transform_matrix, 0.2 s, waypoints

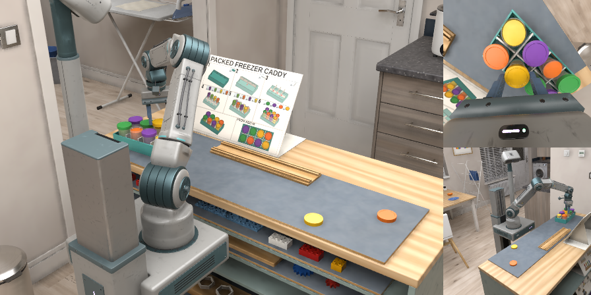R 444 405 108, 0 -1 -100, -76 65 -1, 53. Base. Camera -840 -948 910, 69 57 -44, 63 -78 -2
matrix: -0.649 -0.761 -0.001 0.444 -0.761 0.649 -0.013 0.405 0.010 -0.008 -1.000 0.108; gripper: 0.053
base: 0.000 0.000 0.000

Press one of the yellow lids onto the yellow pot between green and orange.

matrix: -0.649 -0.761 -0.001 0.445 -0.761 0.649 -0.012 0.405 0.010 -0.007 -1.000 0.089; gripper: 0.040
